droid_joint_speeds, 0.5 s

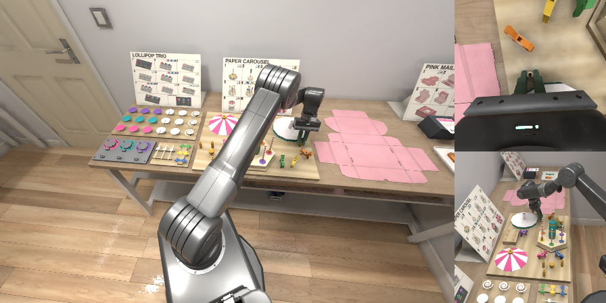R joints 58 70 43 -9 86 -26, 309 -597 40, -30 17 -94, 50 87 0, 13. Torso joints 428. Camera -98 -33 685, 59 -24 -77, -38 -92 0

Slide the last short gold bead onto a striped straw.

[-0.02, -0.16, 0.06, -0.06, 0.06, -0.18, 0.91, 0.000]
